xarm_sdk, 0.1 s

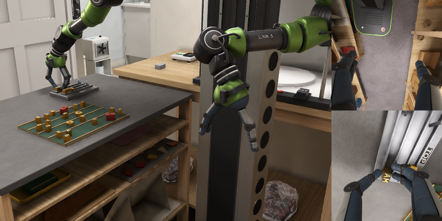R 113 -786 46, -2 7 -100, -50 86 7, 22, tips 0 -20 146, 12 19 146, -12 19 146. L 224 189 139, 0 0 -100, 0 100 0, 126, tips 0 75 145, 12 -74 147, -12 -74 147. Base. Camera 955 643 533, -69 -63 -36, -68 74 0
right.set_servo_cartesian([113.3, -786.4, 45.5, 175.8, 1.0, -150.0])
right.set_gripper_position(147)
right.move_thumb(0.0, -20.3, 145.6)
right.move_index(11.5, 18.7, 146.5)
right.move_middle(-11.5, 18.6, 146.2)
left.set_servo_cartesian([223.6, 188.7, 138.7, -179.9, 0.1, 179.7])
left.set_gripper_position(850)
left.move_thumb(0.0, 75.2, 145.4)
left.move_index(11.5, -74.1, 146.5)
left.move_middle(-11.5, -74.1, 146.5)
base.move(0.0, 0.0, 0.0)

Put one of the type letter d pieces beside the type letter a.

right.set_servo_cartesian([112.9, -786.7, 56.4, 175.8, 1.0, -150.0])
right.set_gripper_position(146)
right.move_thumb(0.0, -19.5, 145.6)
right.move_index(11.5, 18.2, 146.4)
right.move_middle(-11.5, 18.6, 146.1)
left.set_servo_cartesian([223.5, 188.5, 138.7, -179.9, 0.1, 179.7])
base.move(0.0, 0.1, 0.0)
